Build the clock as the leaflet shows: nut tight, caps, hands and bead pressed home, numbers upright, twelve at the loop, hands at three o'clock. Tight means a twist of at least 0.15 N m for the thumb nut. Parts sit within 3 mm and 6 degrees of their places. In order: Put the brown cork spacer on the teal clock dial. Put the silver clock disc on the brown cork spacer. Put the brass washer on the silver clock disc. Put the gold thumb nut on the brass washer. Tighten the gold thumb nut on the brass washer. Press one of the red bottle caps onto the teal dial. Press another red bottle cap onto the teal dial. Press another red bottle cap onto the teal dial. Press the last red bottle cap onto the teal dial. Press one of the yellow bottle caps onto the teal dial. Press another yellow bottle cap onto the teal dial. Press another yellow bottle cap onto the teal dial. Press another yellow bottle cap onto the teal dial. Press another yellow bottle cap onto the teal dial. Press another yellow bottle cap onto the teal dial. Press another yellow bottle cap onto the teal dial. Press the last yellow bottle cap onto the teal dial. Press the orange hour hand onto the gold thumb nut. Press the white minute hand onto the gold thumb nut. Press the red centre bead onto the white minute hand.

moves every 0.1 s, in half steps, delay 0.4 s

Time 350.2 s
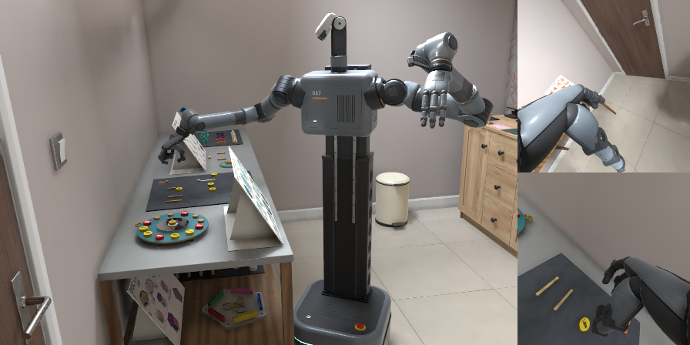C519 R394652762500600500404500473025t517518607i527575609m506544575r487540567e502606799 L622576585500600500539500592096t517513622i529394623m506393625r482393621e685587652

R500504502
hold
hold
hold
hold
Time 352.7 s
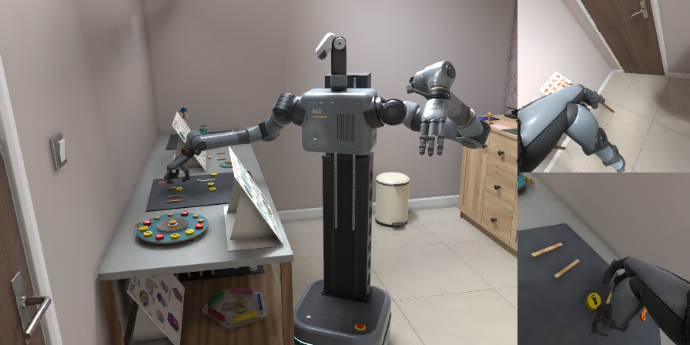C519 R395678768500600500405500470025t517518607i527575609m506544575r487540567e504627798 L622598585500600500539500592096t517513622i529394623m506393625r482393621e685606653

hold
hold
R500508500
R500518502t501502500i500497500
R500524502t501504500i500496499r500500499
R500524500t501502500i500498500
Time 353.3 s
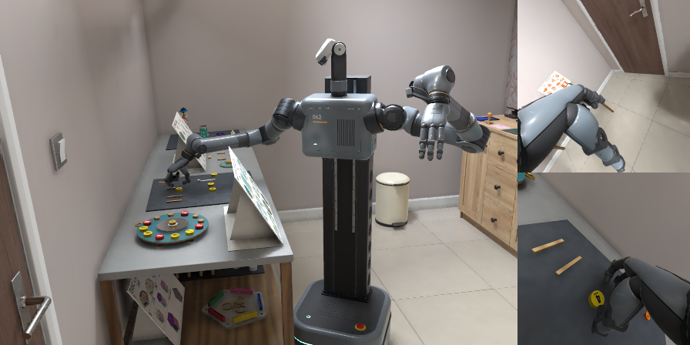C519 R395681768500600500405500470025t517518607i527575609m506544575r487540567e504632799 L622600585500600500539500592096t517513622i529394623m506393625r482393621e685610652

Rt500504500i500495500
R502506500
Ri500495500r500500501
R500500500t500502500i500495500
Rt500502500i500495500
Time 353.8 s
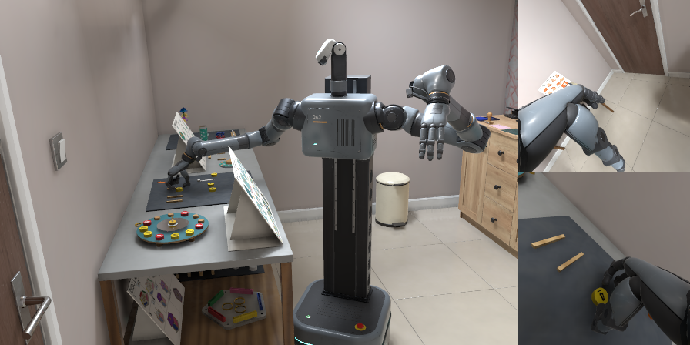C519 R395686768500600500405500470021t518520607i526572609m506544575r487540566e504633798 L622600585500600500539500592096t517513622i529394623m506393625r482393621e685610652

Rt500503500i500495500
Rt500503499i500497498r500500499
Rm500500498r500500498
R500496502t501505499i500495498
R502490496500498500500m500500497r500501498
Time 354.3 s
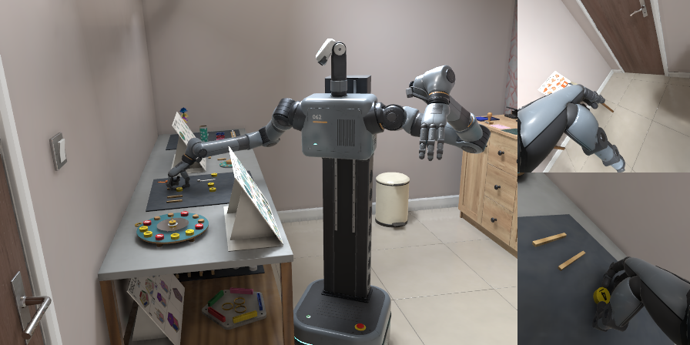C519 R395686768500600500405500470014t517524608i526565609m506544575r487540567e504634798 L622600585500600500539500592096t517513622i529394623m506393625r482393621e685610652

R510480466500484500500r500501498
R525470433500468500500t501505498i500494498m500500498r500501498
R536472404500454500500t501507497i500492497m500500498r500500498
R539478388500444500500
R541484382500442498500
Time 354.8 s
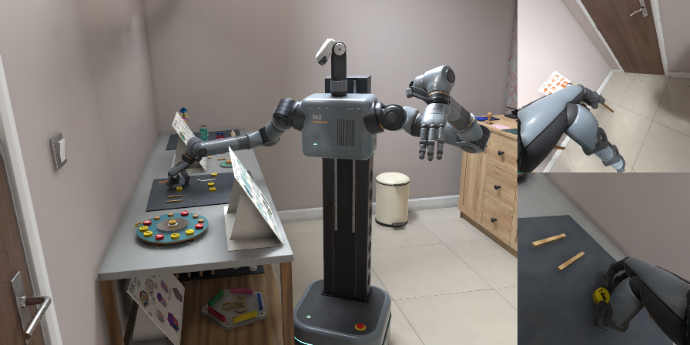C519 R395684767500600500405500469013t517525608i526565609m506544572r487541565e504633798 L622600585500600500539500592096t517513622i529394623m506393625r482393621e685610652

R543488380498440498500t501508497i499490496m500500499r500500499
R543490380498442498500
R543488380498442500500t501509496i499489494m500500499r500500498
R543490378500440500500t502510496i499488494m500500499
R543494378500440498500
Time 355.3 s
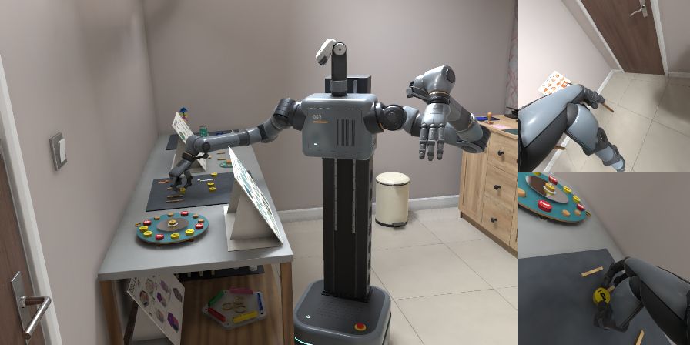C519 R405678740500600501429500429012t517525608i526565610m506544570r487541562e499628799 L622600585500600500538500592096t517513622i529394623m506393625r482393621e685610652

R541496380500442498500t502511495i499487493m500500499r500501499
R541496380498442500500
R543498382498442500500t502513495i499486493m500500498
R541502388498446500500
R534504404500454500500t503514494i499485492r500500499
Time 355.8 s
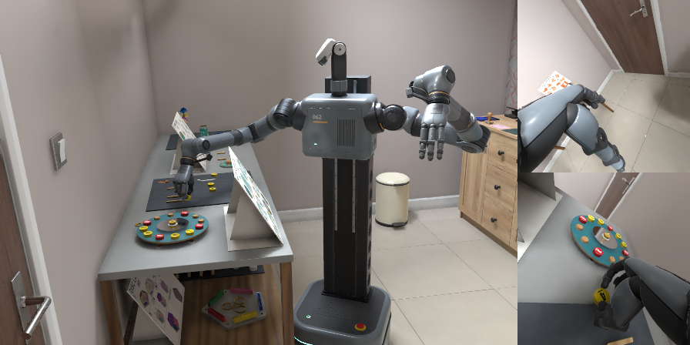C519 R417676708500600501477501403012t517525608i526565610m506544569r487541560e484627790 L622600585500600500538500592096t517513622i529394623m506393625r482393621e685610652

R527506425500464498500
R518508451498476498500t504515493i499484491m500501499
R511508471498486500500
R505506488t504517492i499483490r500500499
R502502498500498500500
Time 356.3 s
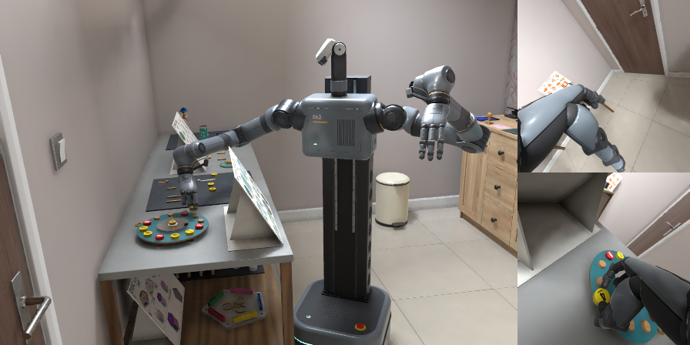C519 R427677679500600501525501403012t516525609i526564610m506544567r487542559e468627772 L622600585500600500538500592096t517513622i529394623m506393625r482393621e685610652

hold
Rt504518492i499482489m500500499r500501499
hold
Rt504520491i498481488m500500498r500501499
hold
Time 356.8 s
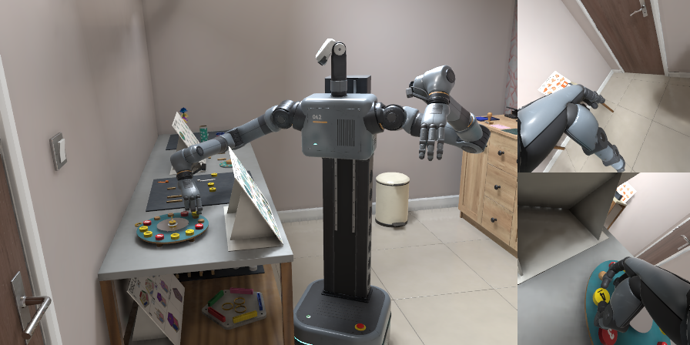C519 R430678673500600500534500406013t516525609i526564610m506545566r487542558e466628769 L622600585500600500539500592096t517513622i529394623m506393625r482393621e685610652

hold
R496502494509498484500
R492502490517496471500
R492506492513498479500
R498514498504500492500
R502514502
R500510502 L502498504
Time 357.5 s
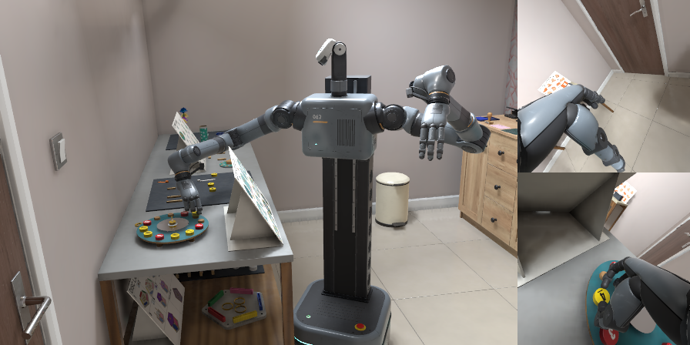C519 R429678673508600504535501406013t516525609i526564610m506545564r486543557e465628767 L622600585500600499539501592096t517513622i529394623m506393625r482393621e685610652

R498512500
R498518500
R500522502502500500500
R498528502
R498534504
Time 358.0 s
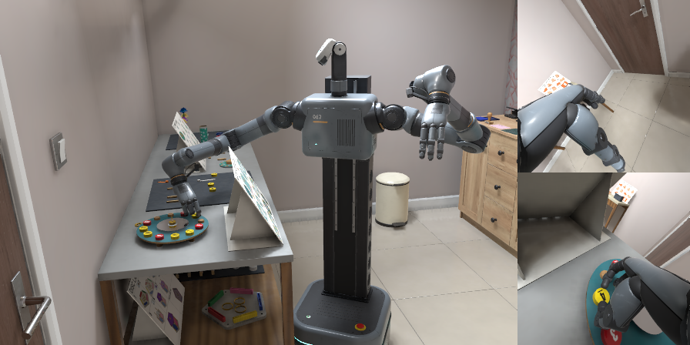C519 R429681672514599507536502407013t516525608i526565610m506545564r486543557e463628761 L622600585500600500538501592096t517513622i529394623m506393625r482393621e685610652

R498538504
R498538504
hold
hold
R498526504t501510497i499489496e500500502
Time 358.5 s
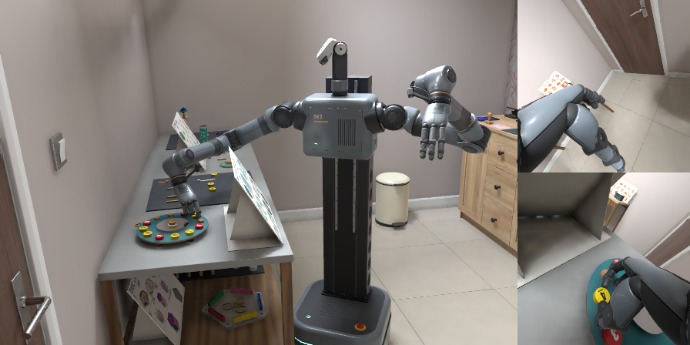C519 R429681672513599507536502407013t516526607i526566609m506545564r486543557e463629760 L623600586499600499539501592096t517513622i529394623m506393625r482393621e685610652

R498518504t500500501i500499500e500496504
R498510502t500499500i500501500
R500502502
R500500502t500498500
Rt500497500i500502500
Rt500495501i501507501m500499503r500499502
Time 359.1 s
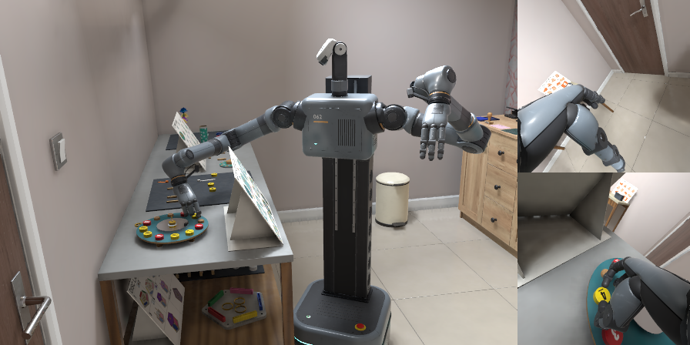C519 R429682672514599508536503407013t517525607i526566608m506545564r486543557e462628761 L622600585500600500538501592096t517513622i529394623m506393625r482393621e685610652

Ri501507501m500500506r500499505
Ri501505501m500500506r500499505
R500498500t501499500i500501500m500500506r500499506
R500490500t501500500m500500505r500499505
R500480506t501498500i500501500m500499504r500499504
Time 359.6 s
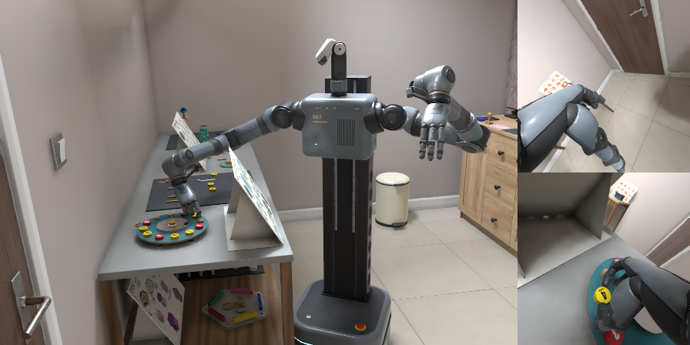C519 R429681673514599508536503407021t516520608i526572609m506544566r487542559e462628761 L622600585500600500538500592096t517513622i529394623m506393625r482393621e685610652

R502476536498498502500i500502500m500500503
R503478570
R504484598498498502500
R503490612498496502500
R503494620498496504500
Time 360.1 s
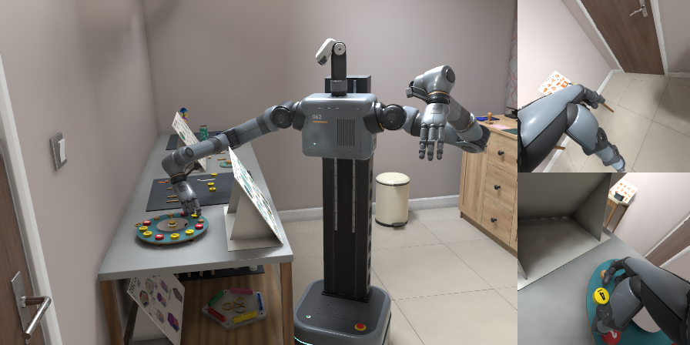C519 R429678675513599508536503407024t517518608i526574609m506544574r487541566e463626764 L622600585500600500538500592096t517513622i529394623m506393625r482393621e685610652

R503496620498496504500
R505500618498496502500
R503502620498496502500
R503504618498496502500e554492550
R503506620498496502500e554488546
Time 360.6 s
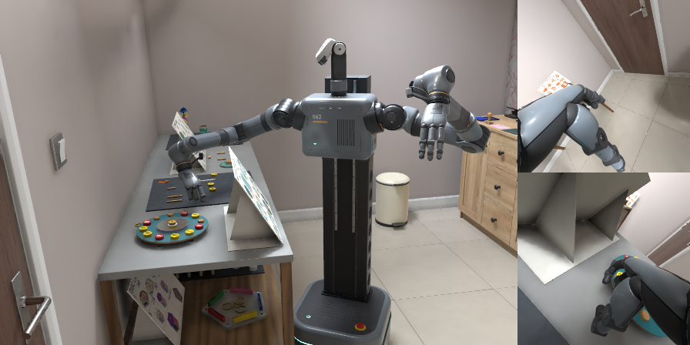C519 R430675705509599506539502408025t517518608i527575609m506544575r487540566e475624784 L622600585500600500539500592096t517513622i529394623m506393625r482393621e685610652

R503506618500496504500
R505506618500496504500
R505508618498496502500
R503510618498498502500
R503512616498498504500
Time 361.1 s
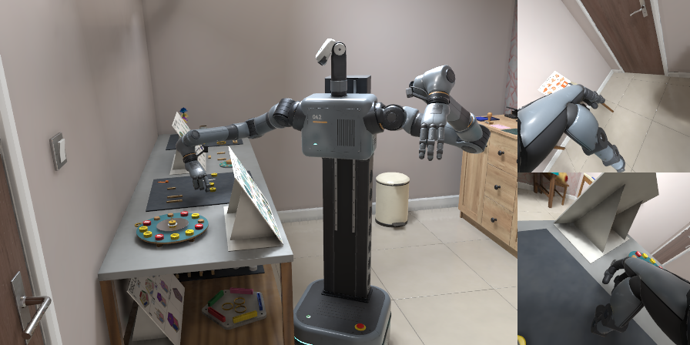C519 R430676733506600503541501409025t517518608i527575609m506544575r487540566e488623795 L622600585500600500538500592096t517513622i529394623m506393625r482393621e685610652

R505512610500496504500e525490515
R504512594500496502500e515486511
R503512574500498502500
R500512550
R501510528
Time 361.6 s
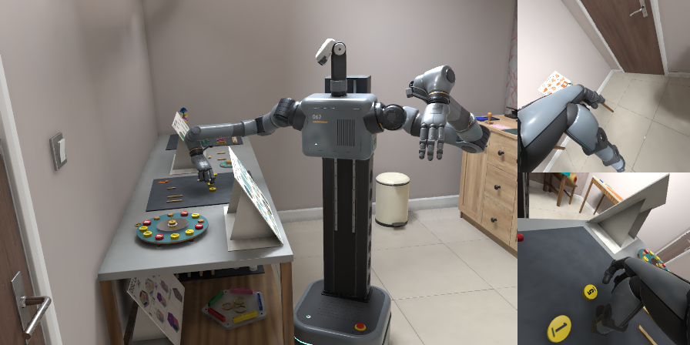C519 R431678768502600501544500410025t517518608i527575609m506544575r487540566e501621803 L622600585500600500539500592096t517513622i529394623m506393625r482393621e685610652

R501506512
hold
hold
hold
hold
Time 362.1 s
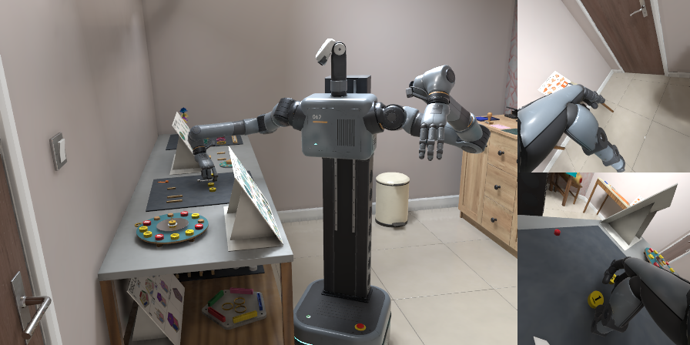C519 R431681780501600501545501411025t517518608i527575609m506544575r487540566e502620804 L622600585500600500539500592096t517513622i529394623m506393625r482393621e685610652

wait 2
R500508498498502502500
R498518496496504502500t500503500i500497500
R500524498t500504499i500496499m500500499
R500524500t500502500i500498500m500499500
R500514500t500504500i500495500
Rm500500501
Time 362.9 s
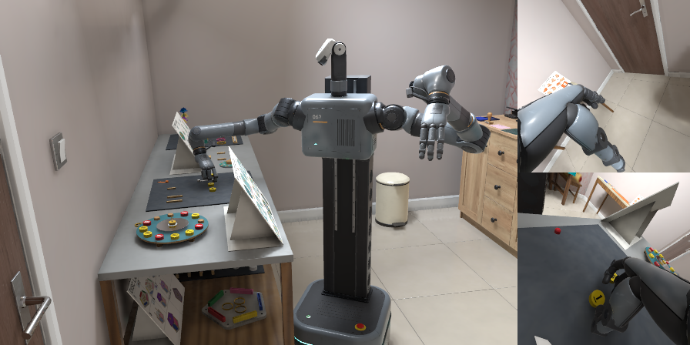C519 R431682779500600500544500410025t517518608i527575609m506544575r487540566e503621804 L622600585500600500539500592096t517513622i529394623m506393625r482393621e685610652

Ri500495500
Rt500502500i500495500
Rt500502500i500495500
Rt500503500i500495500
Rt500502499i500497499m500500499
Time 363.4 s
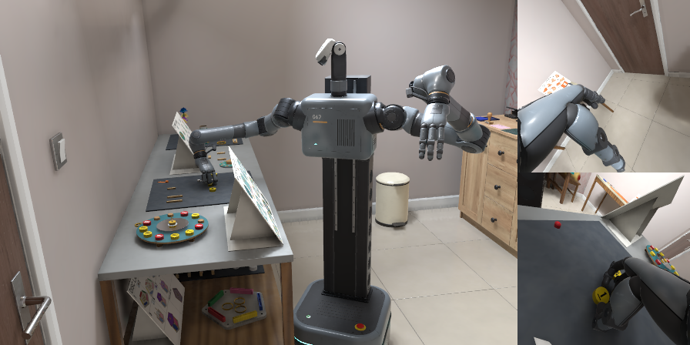C519 R431686779500600500543500410017t518523608i526569609m506544575r487540566e503622803 L622600585500600500539500592096t517513622i529394623m506393625r482393621e685610652

Rm500500498r500500499
R500498500t501505498i500495498m500500497r500500498
R498488496t500504499
R489466474500502502500m500500498r500500498
R480444449500504502500t500504499i499494498
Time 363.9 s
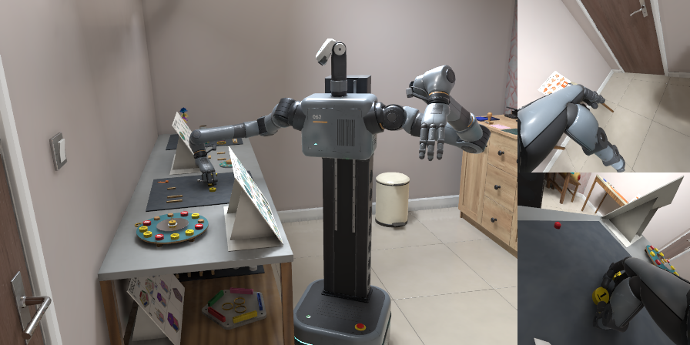C519 R431685779500600500543500410013t517525608i526565609m506544575r487540566e503622803 L622600585500600500539500592096t517513622i529394623m506393625r482393621e685610652

R470436421500508500500t501505498i500494497m500500498r500500498
R462440402500514500500t501506498i499492497e467518479
R457448394500520500500t501507497m500500498
R457456392500524500500
R457462388498530502500t501509497i499491496r500501499
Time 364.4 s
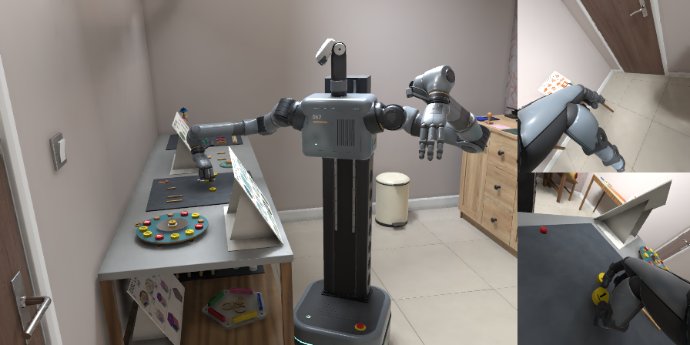C519 R427675769499600500540500409013t517525608i526565609m506544571r487541563e500621803 L622600585500600500539500592096t517513622i529394623m506393625r482393621e685610652

R457468386498536502500i499490495m500500499
R457478384498542502500t502510496i499489495r500501499
R455486382500548502500e463498476
R453494382500556502500t502511495i499488494m500500499r500500499e463494476
R453502382500560502500
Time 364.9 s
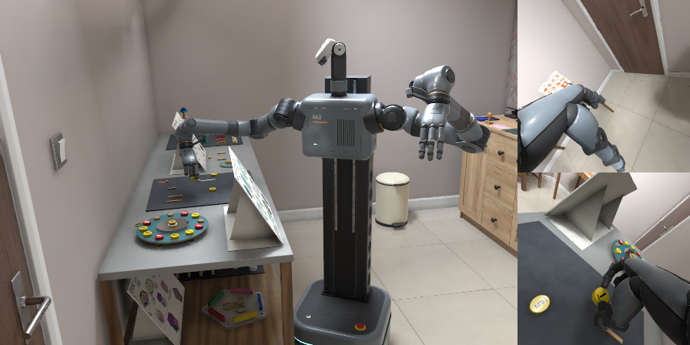C519 R417665743499600500520500402013t517525608i526565610m506544570r487541562e492624797 L622600585500600500538500592096t517513622i529394623m506393625r482393621e685610652

R457512388498564504500t502512495i499487493m500500498r500500499
R459518392498566504500
R462522400498564504500t502514494i499486492r500500499
R464528408500562504500
R466534409500566504500
